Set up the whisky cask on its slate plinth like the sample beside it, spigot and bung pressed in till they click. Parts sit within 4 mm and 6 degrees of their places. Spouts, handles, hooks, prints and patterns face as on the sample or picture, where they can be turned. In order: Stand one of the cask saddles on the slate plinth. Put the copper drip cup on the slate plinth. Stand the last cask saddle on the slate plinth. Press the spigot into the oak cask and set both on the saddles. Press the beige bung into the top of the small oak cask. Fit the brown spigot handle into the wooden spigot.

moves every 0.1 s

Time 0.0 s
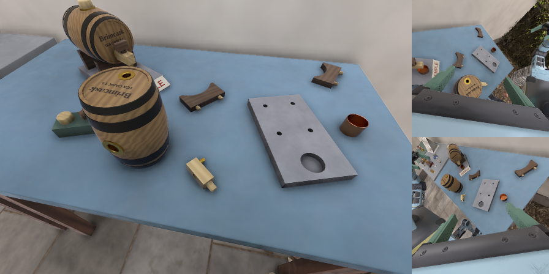C550 R600502286437568538572532562110e649533231 L464504314577560523547472417110e389532269

hold
R500498500 L500498500
R500495499e500494498 L500494499e501495499
R500490499e500490498 L500489498e501490498
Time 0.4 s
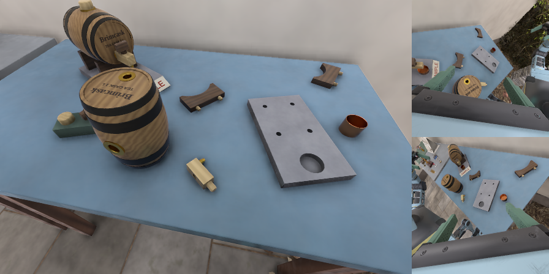C550 R599502286437568538572532562110e649533231 L464503315577560523547472417110e389533269

R500485499e500485497 L500485499e501485496
R500482499e501480495 L500482500e501481496
R500478500501500500500e501475491 L500478500e502477496
R500475500e501468486 L500475500501500500500e503475497
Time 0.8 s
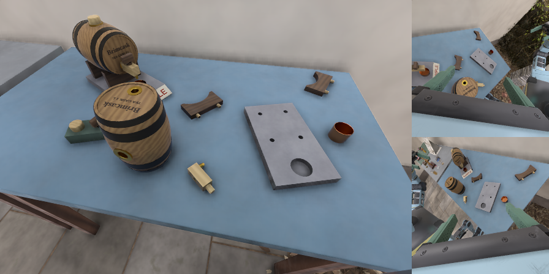C550 R599503288437568538572532562110e649532231 L463504317577560523547472417110e390532270

R500474500e500466486 L501475499e503475497
R500479500e500474491 L500480500e503479497
R500481500e500476492 L500480500e503479497
R500479500e500474492 L500480501e502479497
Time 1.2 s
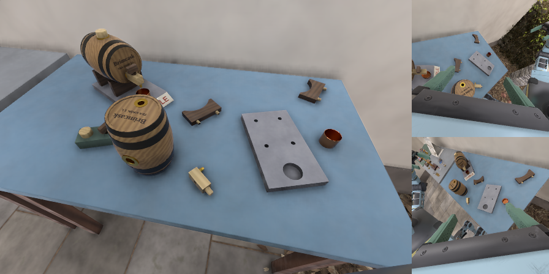C550 R599502291437568538572532562110e648529228 L463503320577560524547473416110e391533272

R500480500e500476494 L500480500e502479497
R500480500e500477495 L500481500e502480497
R500479501e500475494 L500480500e502478497
R500478500e500473493 L500478500e502477497
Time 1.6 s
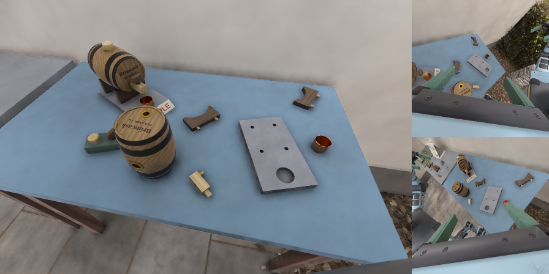C550 R599502294437568538572532562110e648527228 L463503323577560524547473416110e391533274

R500479500e500474494 L500478500e502477498
R500478500e499474494 L500479500e502477498
R500481501e499478495 L500482501e501480498
R500485500e500482496 L500484500e501483498
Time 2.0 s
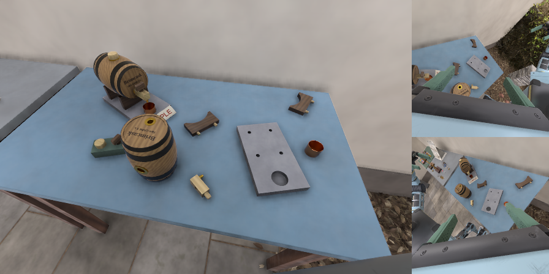C550 R598502296437568538572532562110e647524228 L463503325577560524547472416110e392532275

R500482500e500479495 L500481500e502481498
R500479500e499475495 L500479500e502479498
R500481500e499477495 L500481500e502480498
R500482500e500480496 L500483500e502482498
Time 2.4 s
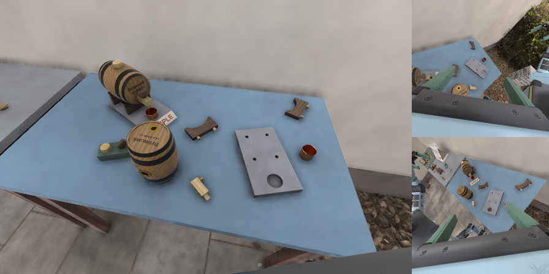C550 R598502298437568538572532562110e647523228 L462503327577560524547473416110e392531276

R500481500e500478495 L500481500e501480497
R500479500e500475494 L500479500e501477497
R500479500e500474494 L500480500e502477496
R500478500e500473494 L500478500e502476496
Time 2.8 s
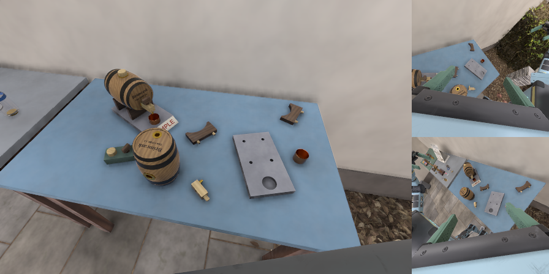C550 R598503302437568538572532562110e646522229 L462504331577560524547473416110e392533278

R501479501e500474494 L500479500e502476495
R501483501e501477495 L500484501e501479494
R500487501e501481496 L500488501e500482494
R499493501e501487497 L500494501499500500500e500489496
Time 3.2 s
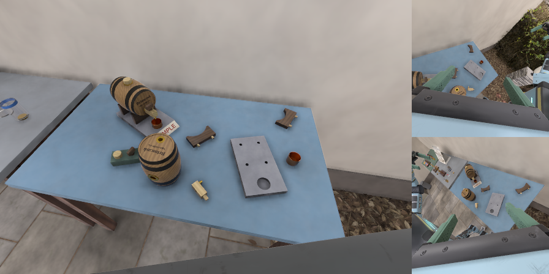C550 R597507307437568538572532562110e646522231 L461508336577560524547472416110e392534281

R499499502499500500500e500493499 L500499502
L500500502
hold
L500498499
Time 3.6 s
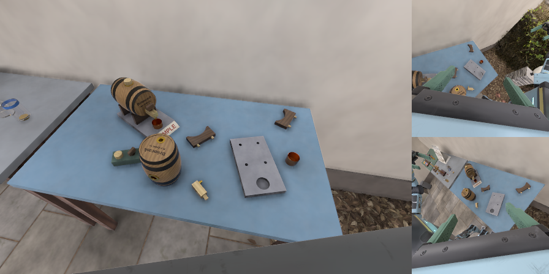C550 R597508308437568537572532562110e646522232 L461509337577560523547472417110e392534281

hold
hold
B500498500
B501493499
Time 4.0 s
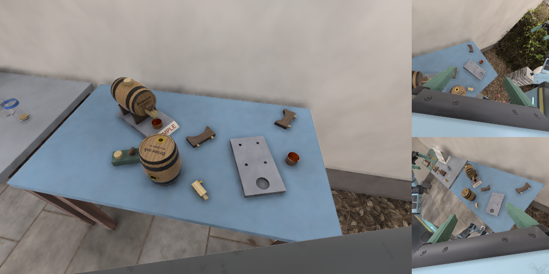C550 R597507308437568538572532562110e646522232 L461509337577560523547472416110e393534281

B502487497
B503480496
B503475495
B504471494
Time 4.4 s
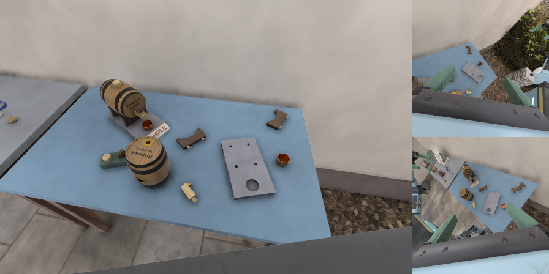C550 R597508308437568538572532562110e644522232 L461509337577560523547472416110e391534280

B504468493
B504467493
B504466493
B504467493
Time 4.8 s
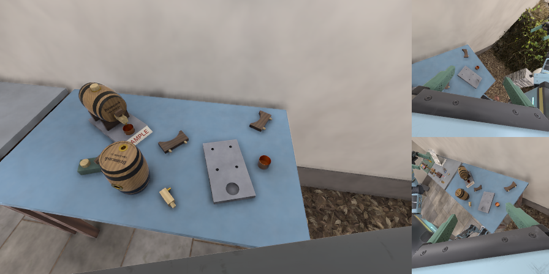C550 R597508308437568538572532562110e644522232 L461509337577560523547472416110e390534280

B504469494
B504471494
B503475495
B503481496
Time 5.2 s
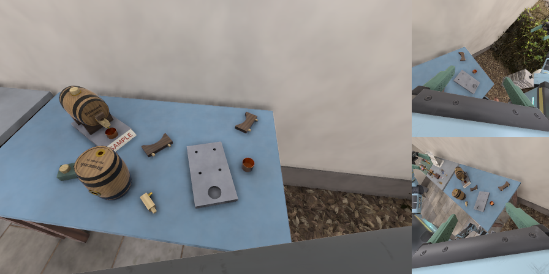C550 R597508308437568538572532562110e644522231 L461509337577560523547472416110e391534280

B502487497
B501493498
hold
hold
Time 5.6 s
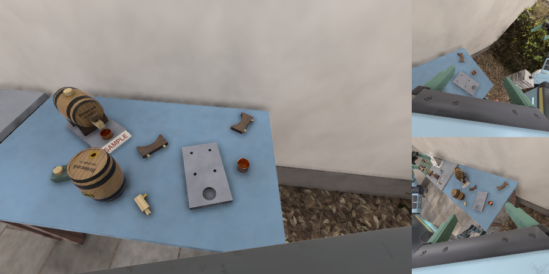C550 R597508308437568538572532562110e646522232 L461509337577560523547472416110e392534281

hold
hold
hold
hold
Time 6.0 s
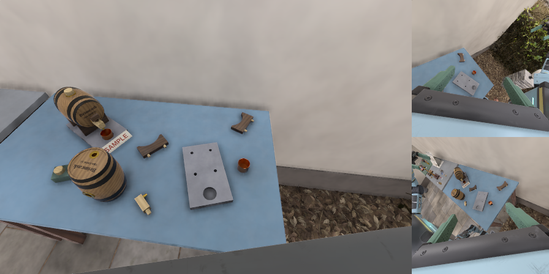C550 R597508308437568538572532562110e646522232 L461509337577560523547472416110e392534281

hold
hold
R495512507501503499460 L502512503504502501460
R490524516501507498460 L503525505508505502460
R485534523501510498460 L504536508511507503460
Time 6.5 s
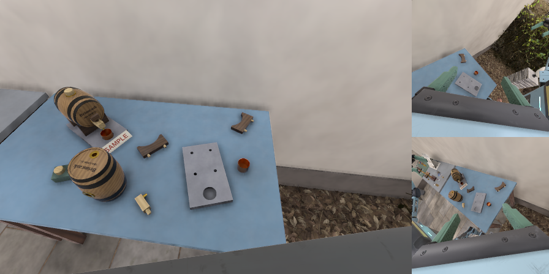C550 R595513311440569541575531558089e647525233 L462515338576560524545478413092e391538281

R483539525502512497470 L505541509513509504460
R481541526503512497500e502516506 L506545510514509504464
R482540526503511497500e500501500 L506543509514509504500
R485535521502510498500e500504504 L504536507512508504500
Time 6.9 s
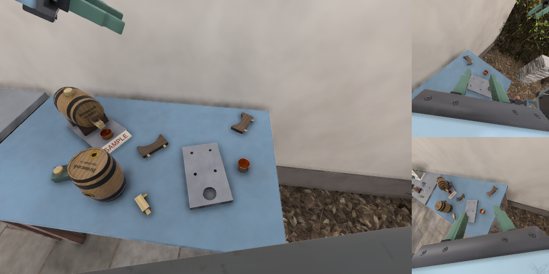C550 R587530322452570553586525545059e648532236 L465533342576559526533499406042e390550279

R488531518501509498500e499526522 L503531506510506503500
R489528518501509498500e497539533 L504530507509506503500
R487532522502510498500 L505535508511507503500
R484538525502511497500 L506541509513508504500
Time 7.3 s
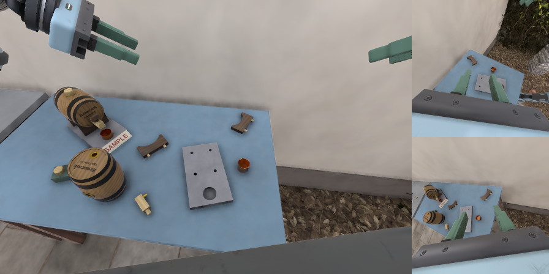C550 R581544331462570561592521533059e646545248 L466548345576559527522516404042e389559277

R482542525502512497500 L505545509514509504500
R482541526503513497500 L506544510514509504500
R483541526502513496500 L506544510514509504500
R483541526502512496500 L506544509514509504500
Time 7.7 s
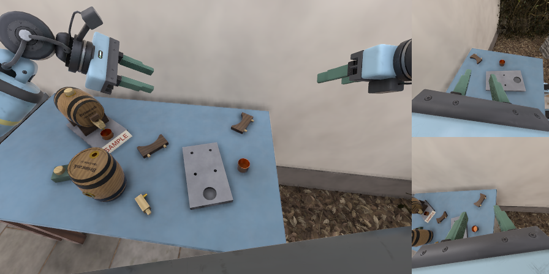C550 R573563342478569568597516515059e639560262 L469568349577558529507537407042e391570275

R483541526503512497500 L505544509514508504500
R483542525503513497500 L506544509514508505500
R483542525502513497500 L506541509513508504500
R484542525502512496500 L505536508512508503500
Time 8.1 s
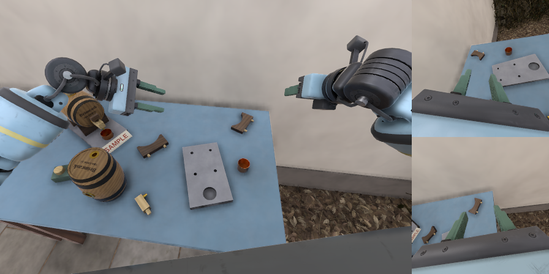C550 R566582354494568573599511497059e627575273 L472587353577556531492555417042e394580272

R484541525502512496500 L503529506510506503500
R483541524503512497500 L503523504507504503500
R485536521503511497500e471517514 L502512503504502502500
R487531518502509497500e482498517 L500504501
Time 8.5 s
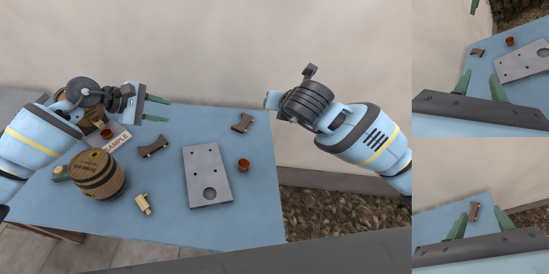C550 R558599364511565575598507480059e613586281 L473597355577556531484564425042e397584271

R488527517501508498500e490479523
R488530517501509498500e488471527
R488532519502510498500e480473528
R486535520502510498500e470482527
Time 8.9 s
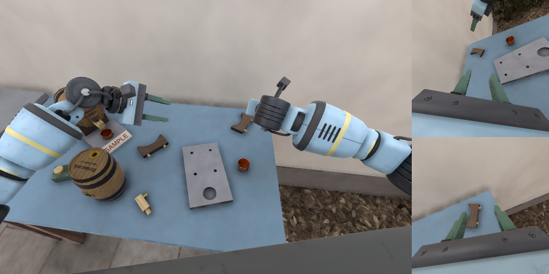C550 R553613372524562575594504467059e606575292 L473597355577556532485564425042e397584271

R484539521501511497500e460491525
R483540522501511497500e452499521
R484536520502510498500e451505515
R486532516501509498500e454505510
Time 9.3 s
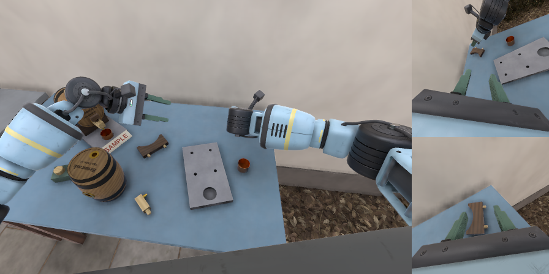C550 R546629382539559571587501452059e586574301 L473597355577556532485564425042e397584271

R489526512500507498500e459503507
R493517508500505499500e471501504
R497508503
hold
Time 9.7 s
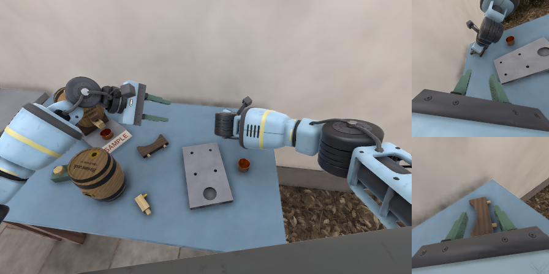C550 R543636386546557568583500445059e573575304 L473597355577556532485564425042e397584271

hold
hold
hold
R503509503e496500500
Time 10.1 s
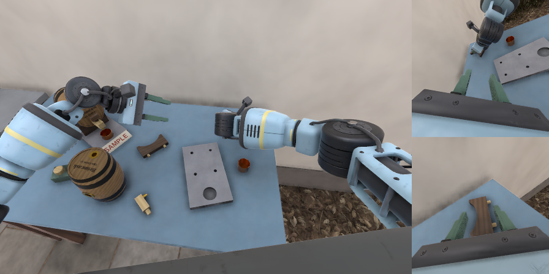C550 R543637386545558568583500445059e574575304 L473597355577556532485564425042e397584271

R506517506e492500500
R506519507e490500500
R505516506e490499501
R504511505e492499501
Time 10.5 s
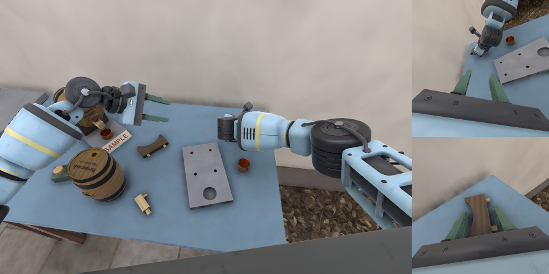C550 R546645389545558568583500445059e569575304 L473597355577556532485564425042e397584271

R503506504e494499500
R501503502
hold
hold
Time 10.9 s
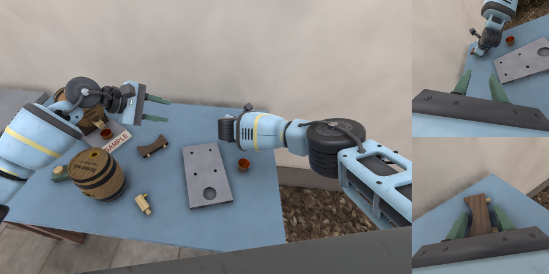C550 R546646389545558568583500445059e567575304 L473597355577556532485564425042e397584271

R501500500500500500460
R501500500500500500460
R500500500500500500460
R500500500500500500460
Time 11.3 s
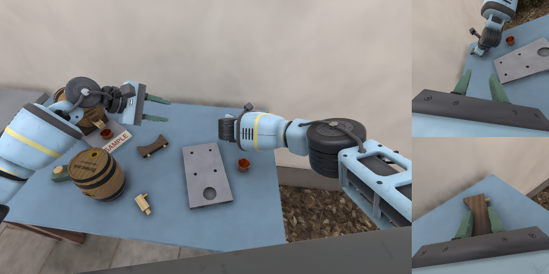C550 R546646390545558568583500445033e567575304 L473597355577556532485564425042e397584271

R500501500500499500490
R500500500500500500490
R500500499500500500490
hold
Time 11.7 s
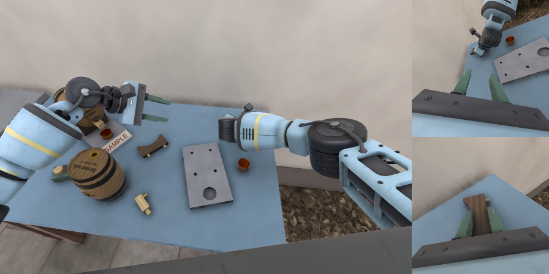C550 R546646389545558568584500445032e568575304 L473597355577556532485564425042e397584271

R500500500
hold
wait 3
R499487500e504486505 L512499502
R498475499500499500500e511476508 L523499504
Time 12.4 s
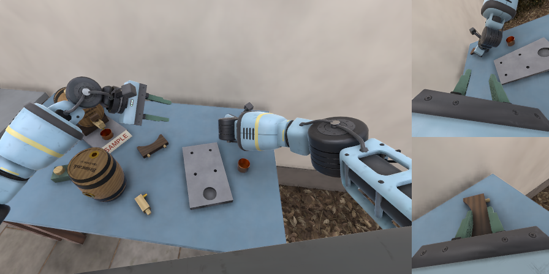C550 R546644389545557569584500446032e569573305 L475597355577556531485564425042e398584272

R496473498498495503500e520475507 L530498504
R493478495496491505500 L531499504
R489481493495488507500 L526498504
R486486491494486508500 L519499503
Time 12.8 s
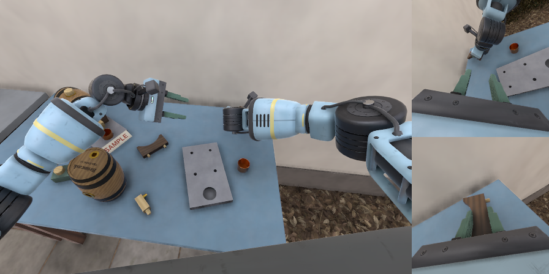C550 R543634387532564570590504456032e579563307 L487596358577556532484564425042e405584277

R485488490494485508500 L510500501500500499500
R484488490495485508500 L503500500
R484488490495485508500
R485488490494485508500
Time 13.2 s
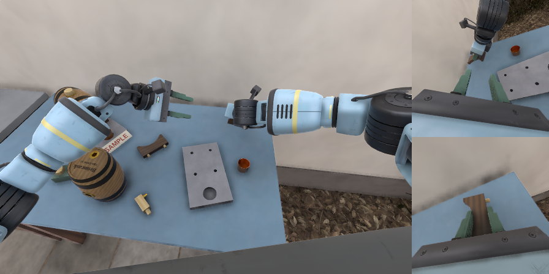C550 R536628383507572569597512477032e590557305 L490596358577555532485564425042e407584278

R486488489494485508500
R485487489494485509500
R485488489494485509500
R485488489494484508500
